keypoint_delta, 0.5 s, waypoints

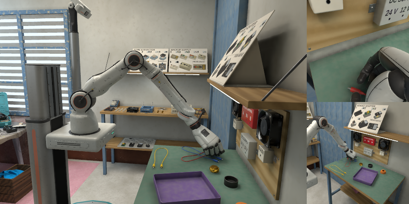R 359 504 1151, 30 88 38, 57 16 -81, 11, tips 24 43 155, 25 89 157, 9 61 105, -14 57 94, -30 56 84. Base. Camera 1297, 0 18 98, 100 -1 0

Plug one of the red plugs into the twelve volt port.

R500509500503501495498500503t500500500i500500500m500500500r500500500l500500500 B500500500
